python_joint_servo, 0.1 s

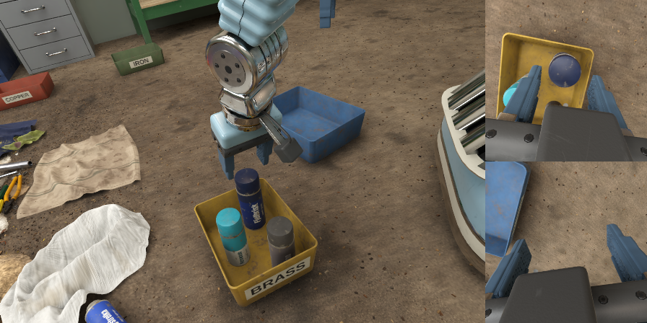R joints 10 49 -21 89 -5 36 -19, 539 -406 262, 0 0 -100, 0 -100 0, 94. L joints 12 64 4 91 -31 12 -29, 601 176 173, 24 -24 -94, -70 -72 0, 58. Torso joints 116. Camera 423 534 484, 36 -71 -61, -93 -34 -15
right.servo_j([0.182, 0.855, -0.358, 1.547, -0.090, 0.630, -0.336])
right.gripper.move(0.094)
left.servo_j([0.217, 1.112, 0.064, 1.587, -0.536, 0.206, -0.501])
left.gripper.move(0.058)
torso.move(0.116)

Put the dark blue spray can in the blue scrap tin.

right.servo_j([0.182, 0.855, -0.358, 1.546, -0.090, 0.632, -0.336])
left.servo_j([0.216, 1.121, 0.064, 1.579, -0.536, 0.205, -0.501])
